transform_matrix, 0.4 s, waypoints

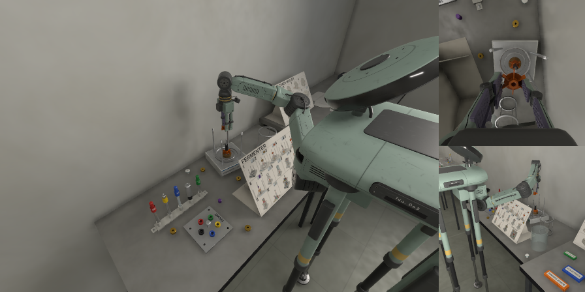R 724 -35 273, -1 0 -100, 98 -20 -1, 39. Base. Camera 31 601 862, 61 -51 -61, -67 -74 -4
matrix: 0.205 0.979 -0.006 0.724 0.979 -0.205 0.003 -0.035 0.001 -0.007 -1.000 0.273; gripper: 0.039
base: 0.000 0.000 0.000

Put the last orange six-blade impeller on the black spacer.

matrix: 0.199 0.980 -0.001 0.730 0.980 -0.199 0.003 -0.044 0.003 -0.002 -1.000 0.269; gripper: 0.025
